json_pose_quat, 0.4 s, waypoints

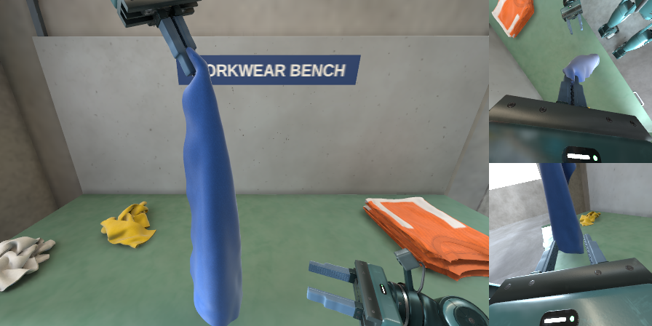R 389 -135 988, 35 94 -1, 94 -35 0, 50. L 452 82 1365, 4 -40 -92, -61 72 -34, 3. Base. Head 0 20. Camera 122 0 1324, 94 0 -34, 0 -100 0
{"right": {"position": [0.389, -0.135, 0.988], "rotation": [0.403, -0.583, -0.405, -0.578], "gripper": 0.050}, "left": {"position": [0.452, 0.082, 1.365], "rotation": [0.044, 0.319, -0.925, 0.199], "gripper": 0.003}, "base": [0.000, 0.000, 0.000], "head": [-0.001, 0.350]}

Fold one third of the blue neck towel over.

{"right": {"position": [0.389, -0.134, 0.977]}, "left": {"position": [0.451, 0.080, 1.367], "rotation": [0.005, 0.178, -0.966, 0.188], "gripper": 0.000}, "head": [-0.001, 0.351]}
